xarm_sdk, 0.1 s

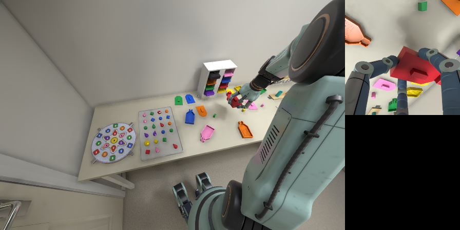R 343 -335 120, 21 -3 -98, 97 -16 21, 47, tips 0 -17 148, 34 18 151, -34 19 152. Base. Camera 49 182 612, 57 -22 -79, -37 -93 0
arm.set_servo_cartesian([342.8, -335.3, 119.7, 167.9, -0.4, 80.9])
arm.set_gripper_position(283)
arm.move_thumb(0.0, -17.4, 148.0)
arm.move_index(34.4, 18.5, 151.4)
arm.move_middle(-33.7, 18.7, 151.5)
base.move(0.0, 0.0, 0.0)

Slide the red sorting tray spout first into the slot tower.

arm.set_servo_cartesian([364.9, -348.2, 129.2, 167.4, -0.2, 80.9])
arm.set_gripper_position(194)
arm.move_thumb(0.0, -15.9, 147.5)
arm.move_index(27.5, 16.3, 150.5)
arm.move_middle(-26.4, 16.4, 150.6)
base.move(0.0, -0.2, 0.0)
